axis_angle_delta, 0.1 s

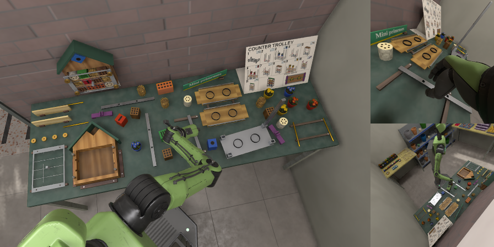R 261 -549 91, 12 -11 -99, -41 -91 5, 29, tips 15 25 124, 23 69 126, 6 69 125, -10 40 66. Base. Camera -62 -189 1381, 27 -27 -92, -72 -69 -1

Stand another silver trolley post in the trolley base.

position: -3.0 -0.9 0.0; rotation: -0.23 0.84 -0.49 7.2; gripper: 2.9; thumb: 0.0 0.0 0.1; middle: 0.0 0.0 0.0; ring: 0.0 0.0 0.0
base: 0.0 0.0 0.0
